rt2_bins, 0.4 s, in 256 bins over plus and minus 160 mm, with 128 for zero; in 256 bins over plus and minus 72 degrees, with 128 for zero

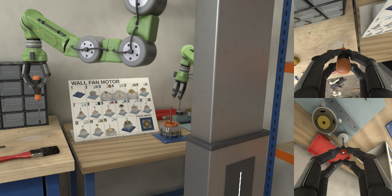R 499 -284 152, 18 13 -98, -59 80 0, 11, tips 18 -12 146, 18 15 146, -18 7 146, -18 -7 146. L 484 473 269, 0 0 -100, -38 -93 0, 7, tips 18 13 146, 18 -11 146, -18 -11 146, -18 12 146. Base. Camera -663 665 423, 83 -53 -19, -54 -84 1

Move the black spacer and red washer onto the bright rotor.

0 127 128 95 128 128 128 255 128 128 128 128 128 128 128 128 128 128 128 128 128 128 128 128 128 128 255 128 128 128 128 128 128 128 128 128 128 128 128 128 128 128
